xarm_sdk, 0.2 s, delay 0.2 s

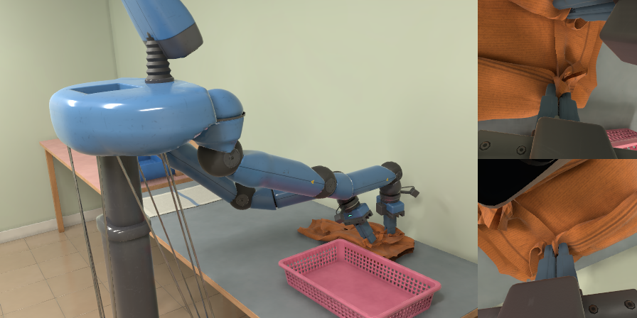R 759 -180 62, 13 9 -99, 23 96 12, 5. L 647 -191 64, 30 -37 -88, 6 -91 41, 6. Base. Camera -490 -1222 759, 51 82 -25, 84 -54 -6
right.set_servo_cartesian([759.2, -180.3, 61.7, 173.0, 6.1, 165.6])
right.set_gripper_position(49)
left.set_servo_cartesian([647.5, -190.6, 64.3, 155.0, -14.8, 10.3])
left.set_gripper_position(55)
base.move(0.0, 0.0, 0.0)

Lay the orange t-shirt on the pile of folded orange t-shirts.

right.set_servo_cartesian([758.7, -186.9, 55.3, 173.0, 5.5, 165.7])
right.set_gripper_position(157)
left.set_servo_cartesian([644.8, -196.3, 58.7, 156.0, -14.5, 10.1])
left.set_gripper_position(154)
base.move(0.0, 0.1, 0.0)
